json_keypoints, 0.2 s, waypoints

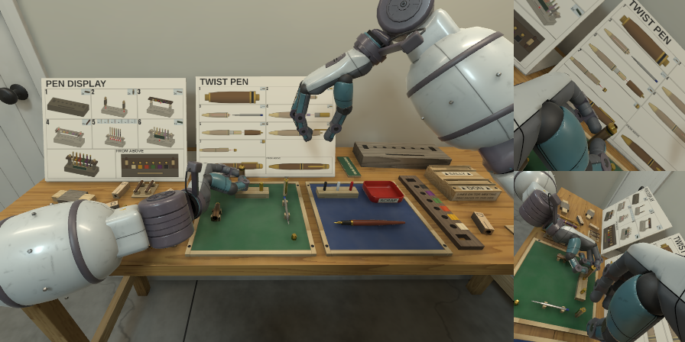R 779 -134 199, 0 0 -100, 25 97 0, 24, tips 21 36 153, 34 80 155, 9 80 154. L 811 39 55, 50 -81 -30, -84 -54 8, 1, tips 24 -41 133, 27 -71 135, 8 -56 79. Base. Head 0 32. Camera 269 0 419, 84 0 -53, 0 -100 0
{"right": {"points": [779.3, -133.2, 318.7, 773.2, -154.8, 198.8, 784.3, -112.4, 198.6], "thumb": [21.3, 36.0, 153.2], "index": [33.7, 80.1, 154.5], "middle": [8.7, 80.3, 154.0]}, "left": {"points": [751.5, 137.0, 91.1, 802.2, 33.4, 56.0, 820.2, 45.1, 54.4], "thumb": [24.3, -41.5, 132.8], "index": [27.3, -71.1, 135.4], "middle": [8.4, -55.6, 78.7]}, "base": [0.0, 0.0, 0.000], "head": [0.003, 0.564]}

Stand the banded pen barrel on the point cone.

{"right": {"points": [779.3, -132.9, 318.3, 773.0, -154.9, 198.5, 784.3, -111.8, 198.2], "thumb": [21.1, 35.1, 153.2], "index": [33.4, 80.6, 154.3], "middle": [8.7, 80.4, 154.0]}, "left": {"points": [759.7, 140.6, 90.1, 802.6, 33.7, 55.0, 820.6, 43.4, 53.4], "thumb": [25.3, -48.0, 130.8], "index": [28.3, -64.6, 132.4], "middle": [8.4, -55.7, 78.8]}, "base": [0.0, 0.1, 0.000], "head": [0.003, 0.565]}
